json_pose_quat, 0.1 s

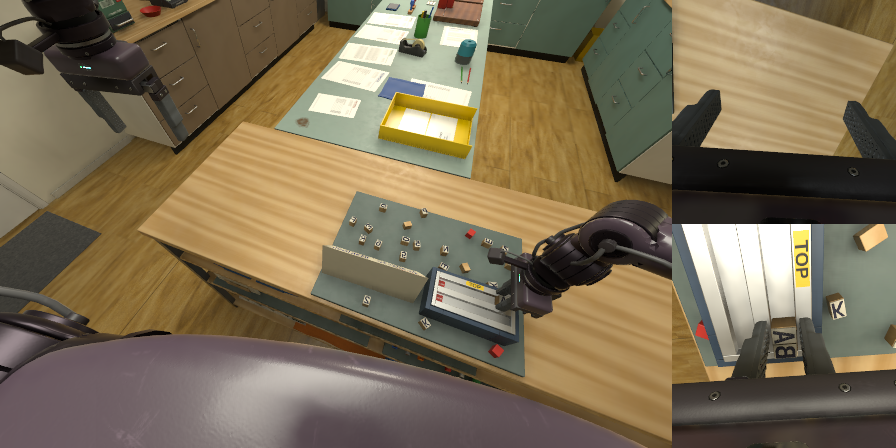R 369 -326 91, 0 0 -100, 98 -18 0, 27. L 432 397 397, 0 0 -100, 0 100 0, 110. Base. Camera 124 13 663, 55 10 -83, 19 -98 0
{"right": {"position": [0.369, -0.326, 0.091], "rotation": [0.002, 0.767, 0.641, 0.001], "gripper": 0.027}, "left": {"position": [0.432, 0.397, 0.397], "rotation": [0.001, 0.000, -1.000, 0.001], "gripper": 0.110}, "base": [0.000, 0.000, 0.000]}

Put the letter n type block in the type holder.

{"right": {"position": [0.369, -0.325, 0.095], "gripper": 0.036}}
